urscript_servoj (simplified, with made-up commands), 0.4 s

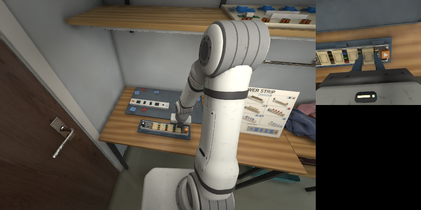R joints -7 23 139 -6 13 20, 420 38 59, 9 -1 -100, -13 -99 0, 33. Torso joints 456. Base. Camera 3 153 726, 67 2 -74, 4 -100 0
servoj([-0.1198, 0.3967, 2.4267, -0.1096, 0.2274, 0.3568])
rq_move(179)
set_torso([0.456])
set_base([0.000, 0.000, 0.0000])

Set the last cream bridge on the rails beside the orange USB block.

servoj([-0.1146, 0.4312, 2.4094, -0.0626, 0.2314, 0.3071])
rq_move(255)
